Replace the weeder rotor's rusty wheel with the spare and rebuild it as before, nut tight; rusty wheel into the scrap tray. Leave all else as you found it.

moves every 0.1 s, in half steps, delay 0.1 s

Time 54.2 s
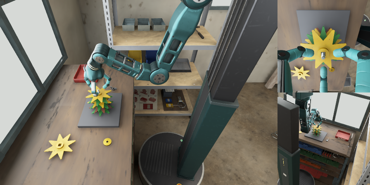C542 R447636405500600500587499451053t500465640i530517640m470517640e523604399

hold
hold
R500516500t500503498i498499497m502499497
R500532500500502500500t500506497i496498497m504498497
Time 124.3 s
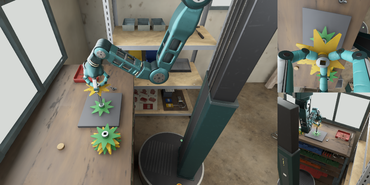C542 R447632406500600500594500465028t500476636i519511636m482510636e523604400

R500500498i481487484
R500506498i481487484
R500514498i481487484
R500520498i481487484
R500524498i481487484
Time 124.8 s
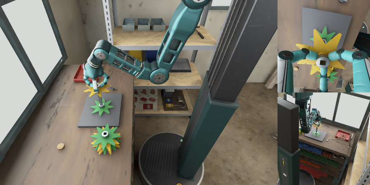C542 R447633405500600500593500464028t500476636i519511636m482510636e523604400

R500526498i481487484
R500528500i481487484
R502528500i481487484
R502530500i481487484
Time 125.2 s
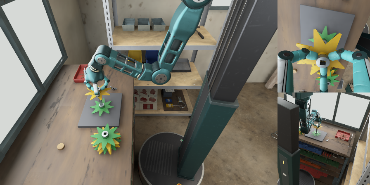C542 R447639405500600500594500465028t500476636i519511636m482510636e525604400

R500538500i481487484
R500552500i481487484
R500560500i481487484
R500560500i481487484
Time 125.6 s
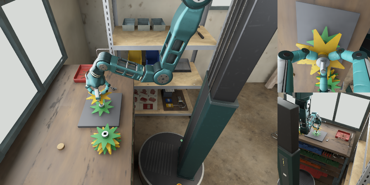C542 R447648405500600500594500465028t500476636i519511636m482510636e528605400

R500546500i481487484
R502530500i481487484
R502512500i481487484
Ri481487484
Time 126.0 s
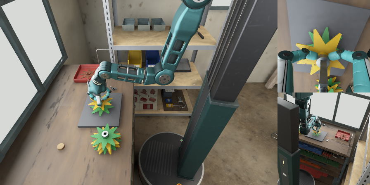C542 R447657405500600500593500465028t500476636i519511636m482510636e529605400

Ri481487484
R500500500i481487484
Ri481487483
R500500500t500511493i484489487m515492490
Rt500504498i493495496m506497497
Rt500499500i500500501m500500501
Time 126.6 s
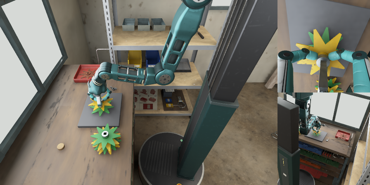C542 R447659405500600500593500465028t500476636i519511636m482510636e529605400

R500498500i501501500m499501500
R500494500t500498500i502501500m498501500
R500482500t500497500i504502499m495503499
R500464500t500492502i509505501m491505501
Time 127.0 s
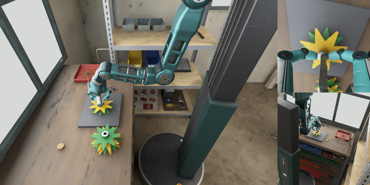C542 R447658405500600500593500464030t500474636i520511636m481511636e529605400

R500438500t500492504i509505503m490506503
R500416498t500495503m492504504
R502406488t500498501i504502503
R507408473
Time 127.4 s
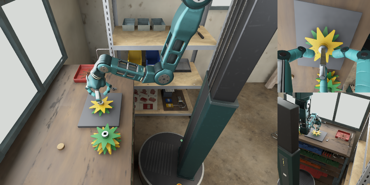C542 R447646405500600500593501464050t500466639i528516639m472516639e528605400

R516436444500504498500
R523466415500508498500
R528490399500508498500
R528498397500508498500
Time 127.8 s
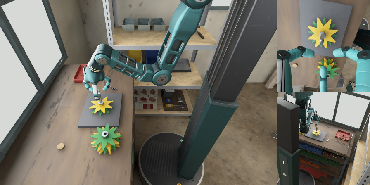C542 R450632394500600500592500462052t500466639i530517640m470517640e525604397

R530500398498508500500
R530502400498508500500
R528508399498508500500
R528518401500508498500
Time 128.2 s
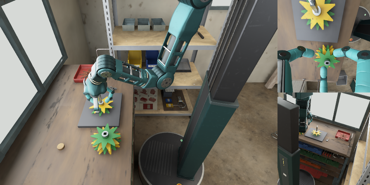C542 R456632373500600500590500457052t500466639i530517640m470517640e526604390

R524540411500508498500
R521562427500506500500
R515576452498504500500
R509576475
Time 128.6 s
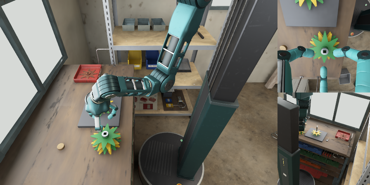C542 R461640354500600501588500452052t500466639i530517640m470517640e526603384

R504560491
R501538496
R500520500
hold
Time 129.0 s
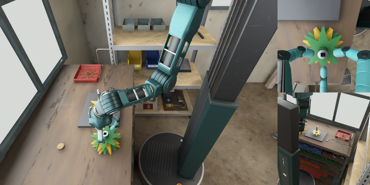C542 R462653351501600500587500451052t500466639i530517640m470517640e527603384

hold
hold
hold
R500516502500502500500t500502498i499499497m502499497
R498530502t500506497i496498496m504498496
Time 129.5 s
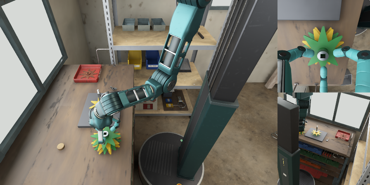C542 R462654351500600500587500451052t500466639i530517640m470517640e527603384

R498534502t500506498m504498497
R500524500t500503499i496498498m504498498
R500512500i496497500m505497500
R500504500i496498500
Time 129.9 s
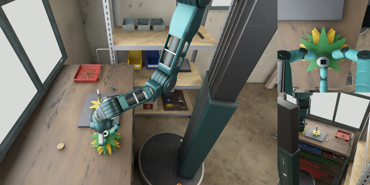C542 R462659351501600500587500450043t500472636i526515636m474515636e527603384

Ri496498500m504498500
Rt500505500i496498500m504498500
Ri496498500m504498500
Ri496498500m504498500
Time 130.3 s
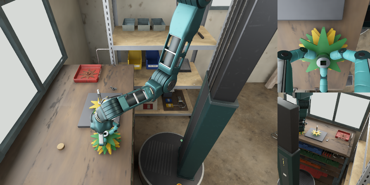C542 R462660351500600500587500450035t500472636i522513636m479512636e527603384

Rt500499500i500500501m500500501
Rt500504497i493496495m507496495
Rt500510494i486492490m514492490
Rt500515491i481489485m519489485
R500498500t500513493i482490487
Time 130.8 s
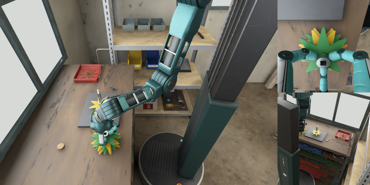C542 R462660351500600500587500450029t500476635i519511635m481511635e527603384

R500494500
R500480500
R500458500t500513492
R498430502500500502500
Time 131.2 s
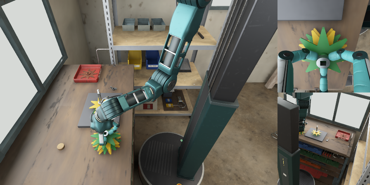C542 R462659351501600500587500450028t500476635i519511635m481511635e528603384

R497406508
R491398529
R485406552
R478432579
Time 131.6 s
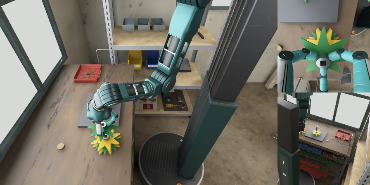C542 R461642353499600500587500450028t500476635i519511635m481511635e526603384

R473458597
R470480608
R468492610
R470500612
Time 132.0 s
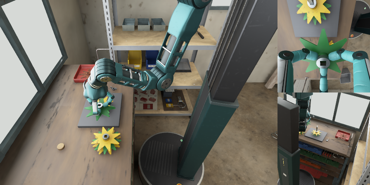C542 R456631372500600500587500450028t500476635i519511635m481511635e524603389

R470500608
R472500603
R474500591
R480500568
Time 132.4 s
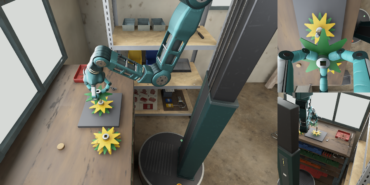C542 R450632395500600499587500450028t500476635i519511635m481511635e523604396

R488500543
R495500519
R499498506
hold
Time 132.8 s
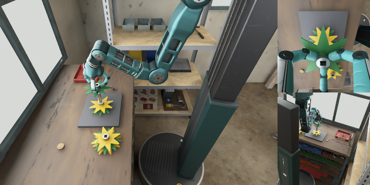C542 R447632405500600500587500450028t500476635i519511635m481511635e521603399

hold
R500506498500498500500
R500514498
R502522498500498500500
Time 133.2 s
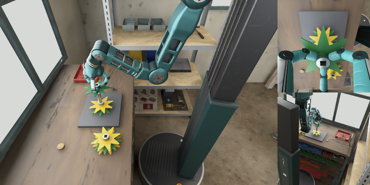C542 R447632405500600500587500451028t500476635i519511635m481511635e522603399

R500526498
R500528500
R500528500
R502528500
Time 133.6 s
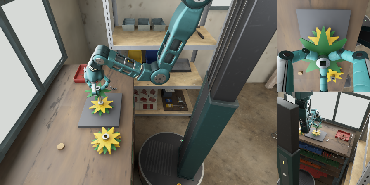C542 R447638405500600500587500452028t500476635i519511635m481511635e524604399

R502530500
R500540500
R500552500
R500560500
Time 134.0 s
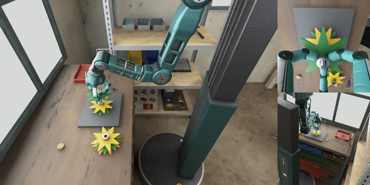C542 R447645405500600500587500452028t500476635i519511635m481511635e526604399

R500560500
R502546500
R502528500
R500510500
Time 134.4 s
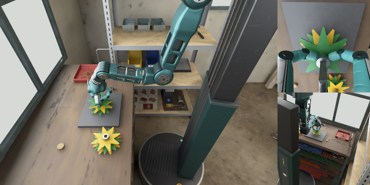C542 R447657405500600500587500452028t500476635i519511635m481511635e528605399

hold
hold
R500500500t500507496i491494494m510494494
Rt500499500i499500500m501500500
R500498500i501500500m499500500
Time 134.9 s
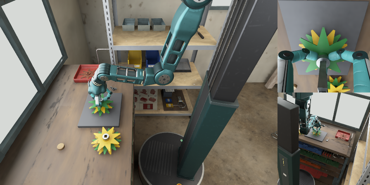C542 R447659405500600500587500452028t500476635i519511635m481511635e528605399

R500494500t500498500i501501500m499501500
R500478500t500498499i502501499m498501499
R500458500t500497500i502501500
R500430500t500493502i508505502m492505502
